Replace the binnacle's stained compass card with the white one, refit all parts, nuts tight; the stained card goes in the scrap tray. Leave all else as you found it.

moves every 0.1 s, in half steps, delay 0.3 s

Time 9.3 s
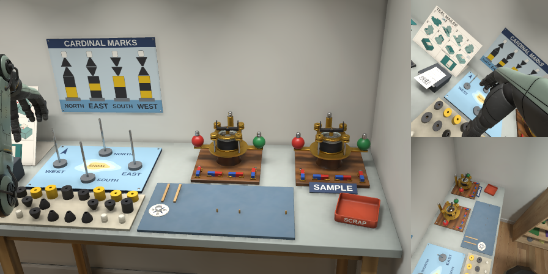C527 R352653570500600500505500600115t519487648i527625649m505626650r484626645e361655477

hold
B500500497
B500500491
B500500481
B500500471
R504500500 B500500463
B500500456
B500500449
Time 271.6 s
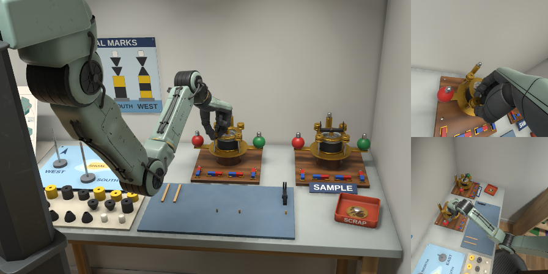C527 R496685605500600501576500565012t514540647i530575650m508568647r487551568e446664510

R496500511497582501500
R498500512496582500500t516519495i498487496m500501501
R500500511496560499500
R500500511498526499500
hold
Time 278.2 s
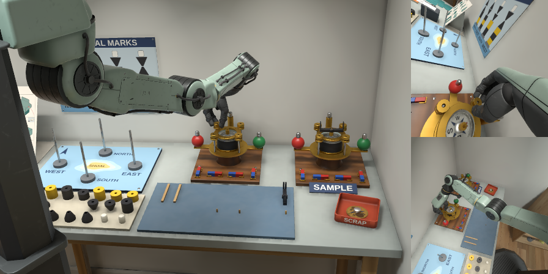C527 R499685627500600500430500572016t519538649i531574650m508573650r487549575e477622538

R497500501500538500500t503521493m500491496r500501497
R497500501500552500500r500501497
R499500502500562500500
R499500502500566500500r500501498
R499500502501568498500
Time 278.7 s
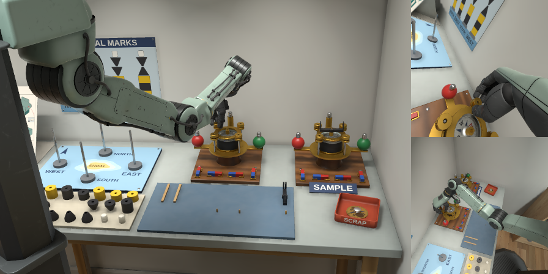C527 R499685627500600500459500591015t519538649i531573650m508573650r487550570e471637531

R499500502501568498500
R499500502500568500500
R499500502500568500500
R499500502501568498500
R499500502499568497500
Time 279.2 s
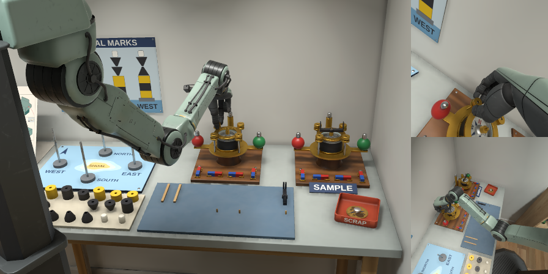C527 R499685627499600500522500598015t519538649i531573650m508573649r487551568e460651523

R499500504499568497500t504521493i498489496r500501500
R499500504498568499500
R499498502498570499500
R499498502498570499500
R500498504498572499500
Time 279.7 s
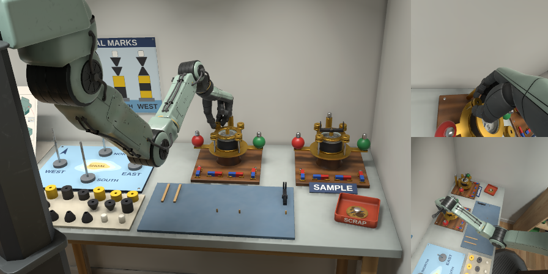C527 R499685627499600501577500564015t519538649i531573650m508573649r487551568e451653525

R500498504499570497500
R501498503499546497500
hold
hold
Rt505520494i498490497
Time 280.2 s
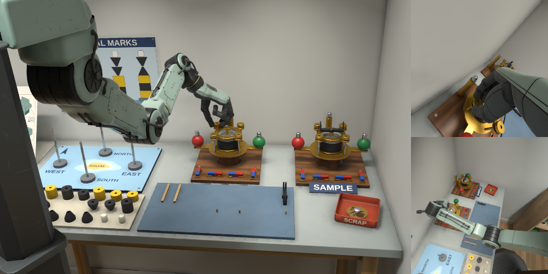C527 R499685627500600501600500505015t519538649i531572650m508573649r487552568e447642537

Rt502510498i499495499m500496499
R501496503t499500500i500499500m500501500
Rt499500500i500501500
R501498503500494500500t500500499
R500500500500470500500t500500499i500501500m500501500
